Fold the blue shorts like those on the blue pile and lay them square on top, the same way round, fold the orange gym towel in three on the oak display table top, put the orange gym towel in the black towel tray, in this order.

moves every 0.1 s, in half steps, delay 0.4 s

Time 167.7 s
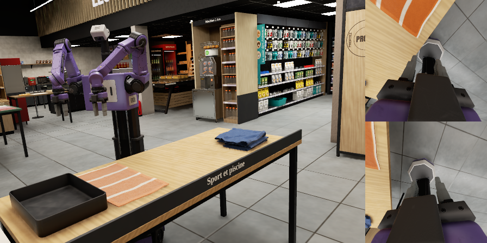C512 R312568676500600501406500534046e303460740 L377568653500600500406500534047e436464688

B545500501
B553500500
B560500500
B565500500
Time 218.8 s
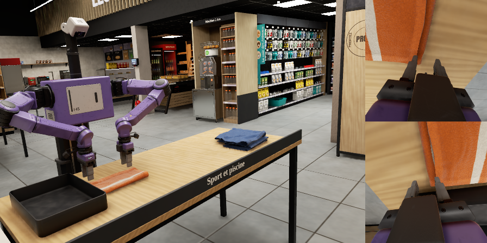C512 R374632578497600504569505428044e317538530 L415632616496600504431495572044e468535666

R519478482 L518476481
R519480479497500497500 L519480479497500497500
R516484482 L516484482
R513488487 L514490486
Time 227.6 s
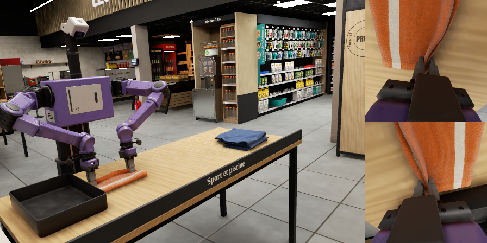C512 R382640570506600493567490427015e321542531 L422639607507599492433510573015e466538662

R505506491498500501495 L511506494502500499495
R505506491498500501495 L509506495502500499495
R505506491498500501495 L509506495502500499495
R504504492 L507506497
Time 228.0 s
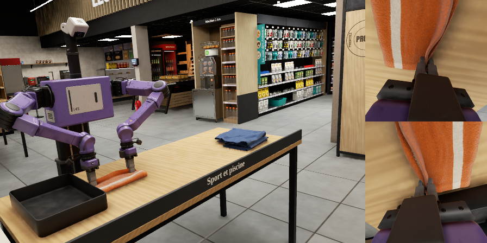C512 R382639570507600493567490427010e321542531 L422639606507599492433510573010e466538662

hold
hold
R502506496
hold
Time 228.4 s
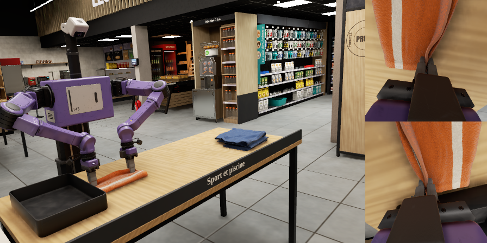C512 R383639569507600493567490426010e321542531 L423639606507599492433510573009e466538662

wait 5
R502500493 L506500498
R504492492497500500500 L507494497
R504480489 L511482494500502497500
R508470488 L512472493
R510456487499500498500 L514458489497502497500
R512446486497500497500 L513448487497500497500
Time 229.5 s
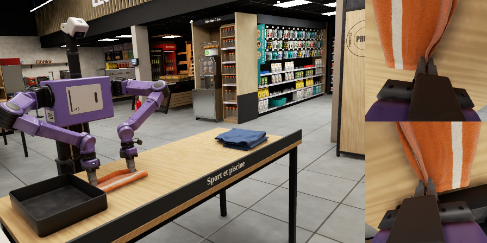C512 R383639569507600493567490426010e321541531 L423639605507599492433510573009e466537662

R515436483495500497500e486470496 L516436485496500495500e507466512
R517432479495500497500 L519432482496500495500
R521430478493500495500 L524428478496502495500
R522430477493502495500 L526430474495502494500
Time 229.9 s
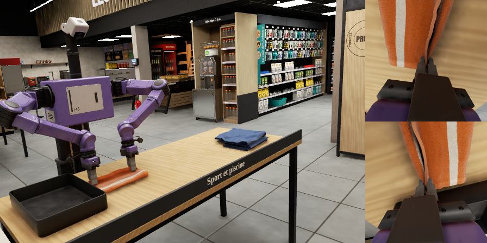C512 R384635567507599492567489426010e321539530 L425635604507599492433511574009e466535662

R522430480493504495500 L529430472494506492500
R522432480491508495500 L530432471492506493500
R521434481489510493500e496468501 L533434468491510492500e502472519
R521438481489512493500 L535438467491512492500
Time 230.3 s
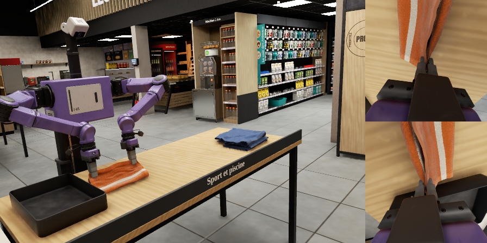C512 R387625564509599490567486427010e318533529 L427625602509599490433514573009e467529664

R520442484489512493500 L538442464491514492500
R522446482489514493500 L538446462491514492500
R522452482489514493500 L538454462491514492500
R522458482489516493500 L538460462491514492500
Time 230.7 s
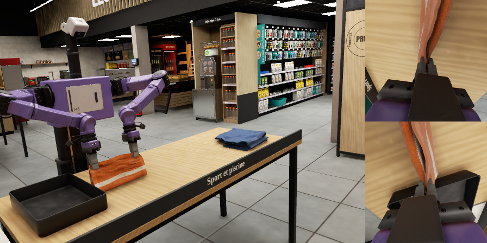C512 R390614561512598486564482425009e317527530 L432614597512598486436518575009e467522667

R522464482489516493500 L537464460491516492500e503498510
R522466482489516493500 L539466459489516493500
R522470485491516495500e517484505 L540468458491518495500
R522470485491518495500e515488503 L540470458491518495500
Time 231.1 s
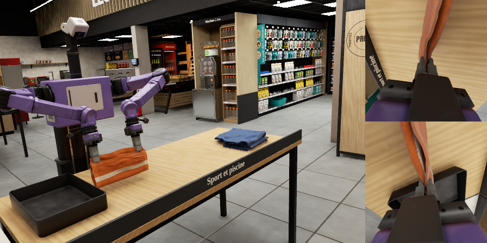C512 R394605559514597480558475422009e318522530 L438605591514597480443524578009e468519669

R523472487491520495500e522488505 L541472455491520495500
R523472487491520495500e523480507 L539472453491520495500
R524474488491522495500e527476509 L541472452491522495500
R522474490491524495500 L540474450491524495500
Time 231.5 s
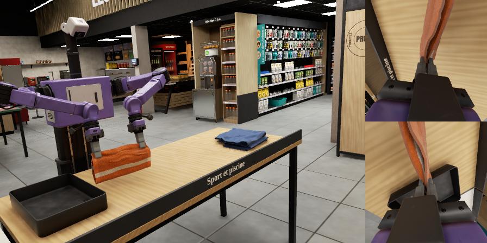C512 R397600556515595474550470419009e320519531 L444600585516595474450530581009e468519671

R524474488491524495500 L541474449491524495500
R524476491492526496500 L540476448489526496500
R525478490490526498500 L542478446489526496500
R525480493490528498500 L540480445489528496500e499518486
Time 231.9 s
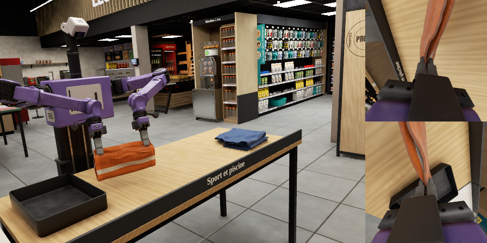C512 R401595554515594468541465416009e324516532 L450595577515594469460535585009e468519671

R528482493490528498500 L541482442489528496500e499524486
R529484495490530498500 L541484442490528498500e497524480
R529486495490530498500 L538486442490530498500e496530475
R529488497490530498500 L536488443490530498500
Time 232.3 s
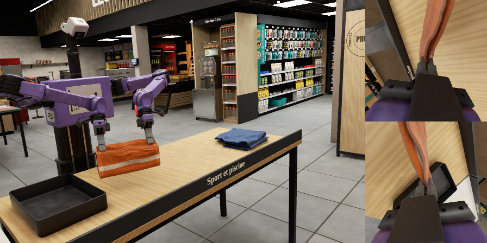C512 R405591552512592462528460413009e330512534 L457591569512592462472540587008e468521669

R526490497492528499500 L533492445490528498500
R524492498493526498500e543494525 L530494451492526499500
R522496498494522499500 L525496457493522498500
R520498499494520499500 L520496464494520499500
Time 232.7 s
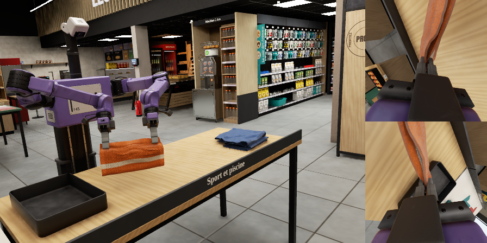C512 R409589551506589456514455412009e337509538 L463589560506590456486544589008e467524666

R514498499 L513498472496514498500
R510498500497512500500 L509498480496510498500
R506498501
L503498495499504498500
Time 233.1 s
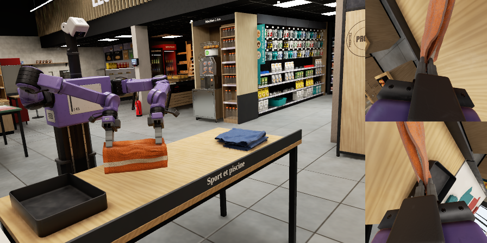C512 R413588551500587452501452413009e344507542 L468588552500588452499548588008e466529661

R500500500499502498500 L502498499
hold
L500500500
hold
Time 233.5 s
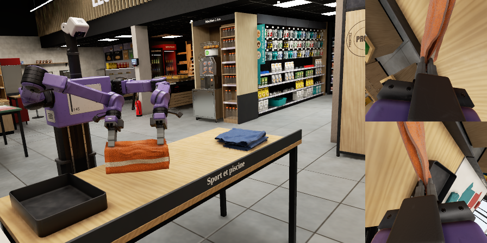C512 R416587551497587450496450413009e348507544 L470588548497587450504550587008e465530658

hold
hold
hold
B500500498
